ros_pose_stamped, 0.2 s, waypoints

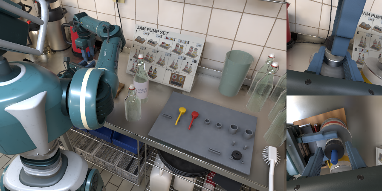R 584 -27 180, 0 0 -100, 92 -40 0, 47. L 582 -28 148, 90 -44 -1, -44 -90 0, 37. Base. Camera -400 -401 819, 73 6 -68, 7 -100 0
right_pose: {position: {x: 0.5836, y: -0.0273, z: 0.1801}, orientation: {x: -0.836, y: -0.549, z: 0.001, w: 0.001}}
right_gripper: {position: 0.0471}
left_pose: {position: {x: 0.5819, y: -0.0278, z: 0.1476}, orientation: {x: 0.692, y: -0.162, z: 0.685, w: 0.160}}
left_gripper: {position: 0.0373}
base: {forward: 0.0000, left: 0.0000, turn_left: 0.000}

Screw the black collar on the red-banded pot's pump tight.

right_pose: {position: {x: 0.5839, y: -0.0283, z: 0.1801}, orientation: {x: -0.675, y: -0.738, z: 0.002, w: 0.000}}
left_pose: {position: {x: 0.5819, y: -0.0278, z: 0.1475}, orientation: {x: 0.692, y: -0.163, z: 0.685, w: 0.160}}
left_gripper: {position: 0.0003}
